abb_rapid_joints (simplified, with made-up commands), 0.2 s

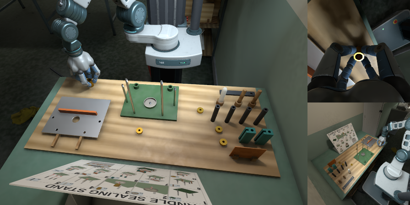R joints 95 -61 17 116 0 48 -136, 329 -360 898, 0 0 -100, -20 98 0, 25, tips 0 -22 158, 22 0 158, 0 22 159, -22 0 159. Torso joints 573. Base. Camera 927 31 1500, -61 -9 -78, -7 100 -6
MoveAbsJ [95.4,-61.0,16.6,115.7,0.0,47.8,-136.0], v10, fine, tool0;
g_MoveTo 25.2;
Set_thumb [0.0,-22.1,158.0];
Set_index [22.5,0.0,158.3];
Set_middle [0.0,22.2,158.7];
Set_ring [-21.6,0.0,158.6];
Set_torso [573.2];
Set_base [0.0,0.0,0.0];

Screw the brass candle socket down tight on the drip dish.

MoveAbsJ [95.4,-61.0,16.6,115.7,0.0,47.7,-136.0], v10, fine, tool0;
g_MoveTo 9.2;
Set_thumb [0.0,-16.2,154.7];
Set_index [12.0,0.0,153.0];
Set_middle [0.0,10.7,153.4];
Set_ring [-10.2,0.0,153.2];
Set_base [0.2,0.0,0.0];
